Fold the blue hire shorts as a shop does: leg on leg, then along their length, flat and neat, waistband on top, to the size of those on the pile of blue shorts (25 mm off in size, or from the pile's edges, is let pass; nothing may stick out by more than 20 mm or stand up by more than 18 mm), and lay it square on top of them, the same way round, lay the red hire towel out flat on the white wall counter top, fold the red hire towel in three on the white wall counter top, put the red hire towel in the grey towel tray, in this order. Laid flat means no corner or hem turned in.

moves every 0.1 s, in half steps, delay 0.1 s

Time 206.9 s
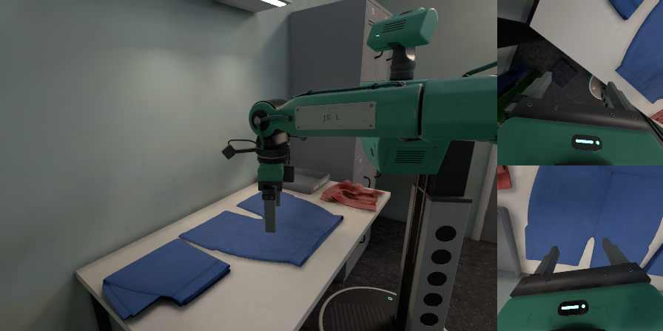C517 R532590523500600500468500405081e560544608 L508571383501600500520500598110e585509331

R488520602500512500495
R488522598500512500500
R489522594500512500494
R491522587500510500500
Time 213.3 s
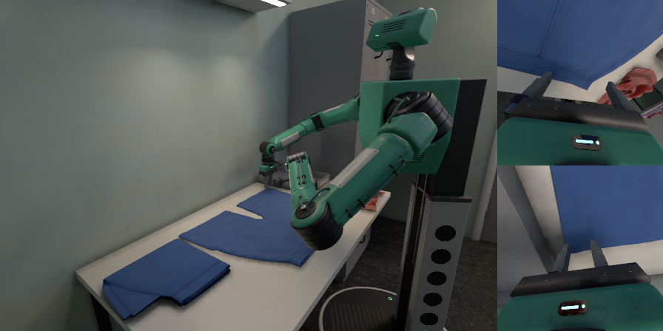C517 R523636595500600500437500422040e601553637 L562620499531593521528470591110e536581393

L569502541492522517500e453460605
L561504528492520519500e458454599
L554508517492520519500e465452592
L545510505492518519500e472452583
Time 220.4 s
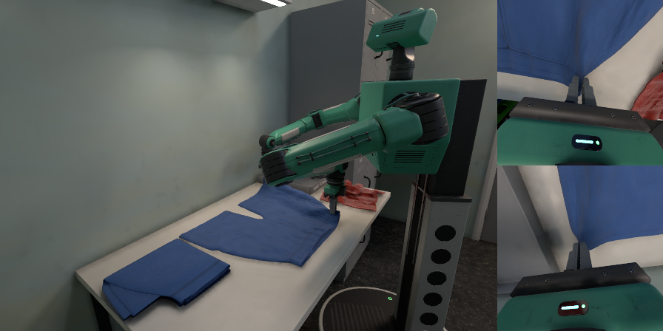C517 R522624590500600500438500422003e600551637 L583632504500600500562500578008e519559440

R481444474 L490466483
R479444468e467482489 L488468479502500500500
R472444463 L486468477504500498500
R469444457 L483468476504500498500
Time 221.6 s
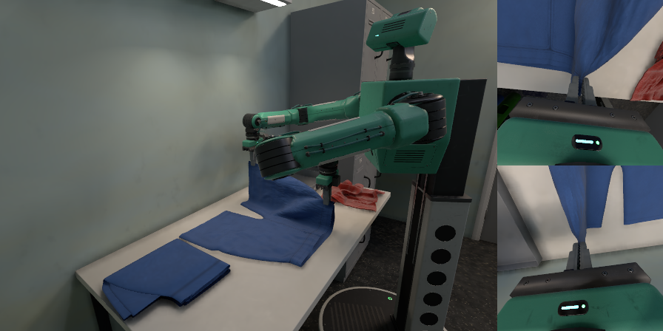C517 R502594564500600500438500422003e575542624 L571615489506599508562490578008e515544412

R463474450500500500500 L479486470506500495500
R461474450 L479488470508500495500
R460476448502500500500 L479488470507500493500
R462480448 L479490470507500493500
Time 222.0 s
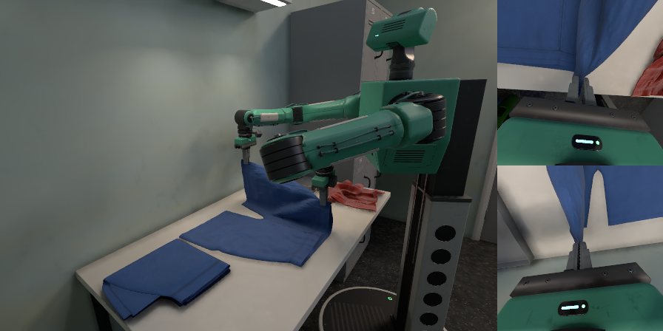C517 R493589554500600501438501422003e565540615 L567612482510599514561483577008e518541397

R462482448502500500500 L477492470507502493500
R463488452502500498500 L479494470507502493500
R463492454 L479496470507500493500e529484435
R463496454502500500500 L477498468508500495500e531482434
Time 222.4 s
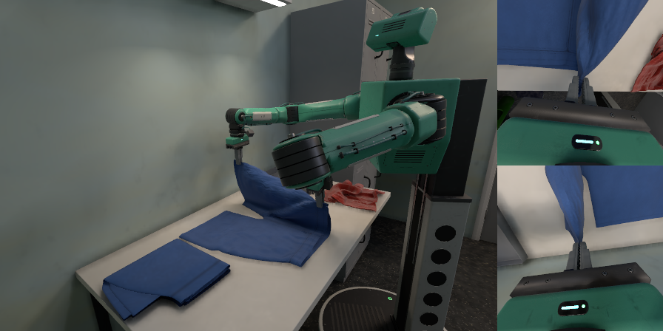C517 R484586543502600502438503422003e556538604 L561611476515597519561475575008e523538381

R463500454502500500500 L477500468508500495500
R463504452502500500500 L477502468507500493500
R463506450502500500500 L474506466507500493500
R463508452502500500500 L474508466507500493500
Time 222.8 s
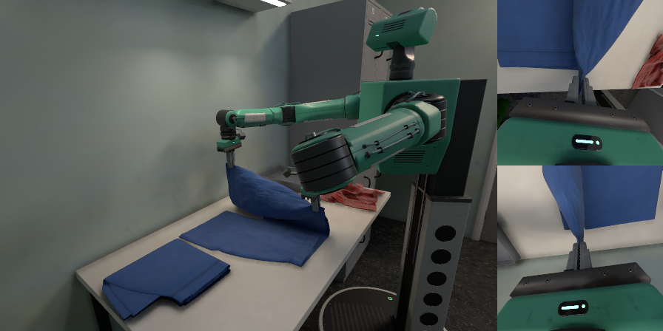C517 R476586532503600504438505422003e548537591 L556611469520595525559468574008e531535368

R465510453504500498500 L476508466507500493500
R467512457 L477508470507500493500
R472510463502500500500 L479506474508500495500
R477508472 L484506480506500495500
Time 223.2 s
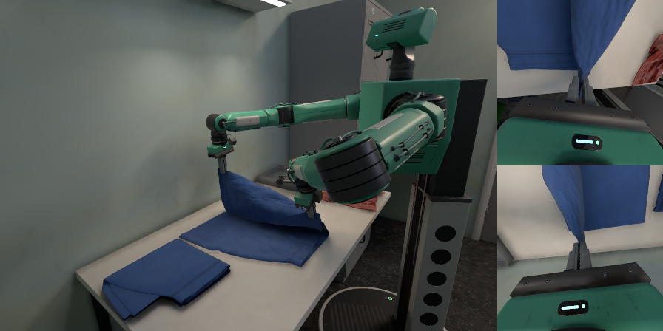C517 R468589522505600506438508422003e542536575 L550614462525592531557460572008e540535357

R484506480502500500500 L490504485
R493504491 L495502492502500500500
hold
hold
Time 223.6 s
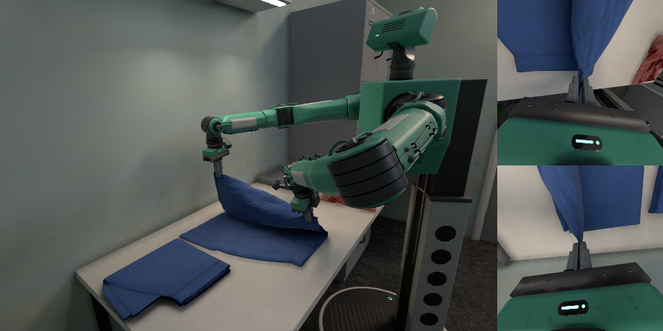C517 R464591518505600507438509422003e540536566 L548615458526591534557458571008e544535353

hold
L502498502
L502498502
R504496502 L502498504
L503498506
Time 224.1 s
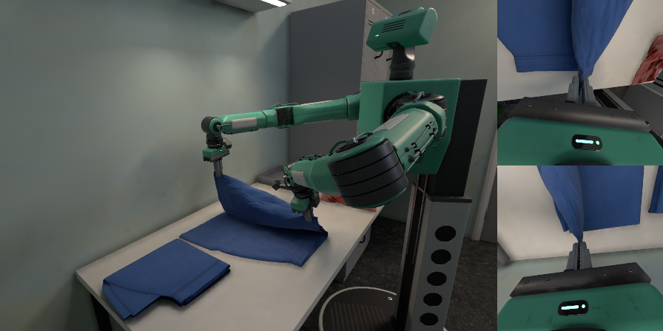C517 R465591518505600507438509422003e540536566 L548615459526591534557458571008e544535353

hold
hold
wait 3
R504498504 L504498502
R507498505 L508498503 B502501500
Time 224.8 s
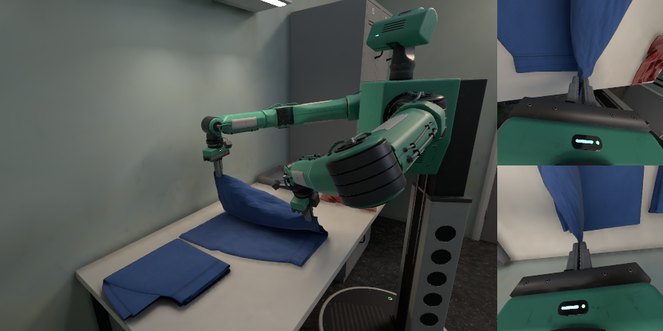C517 R465590518505600507438509422003e540536567 L548615459526591534557458571008e544535353

R511498507 L511498505 B503502501
R513498509 L511498507 B505504501
R517498510 L515500509 B506505501
R519498512 L517498510 B507505502
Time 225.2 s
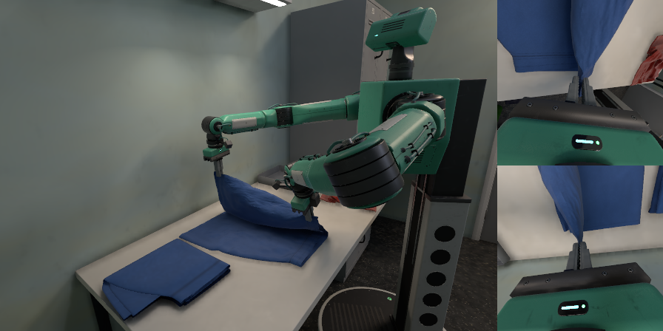C517 R465590518505600507438509422003e539536568 L548614459526591534557458571008e542536353

R522498514500502500500 L519498512500502500500 B508505502
R526496517 L526498513e486498516 B509507502
R528498519 L526498515e486500516 B510508502
R530498519 L526498513 B511508503
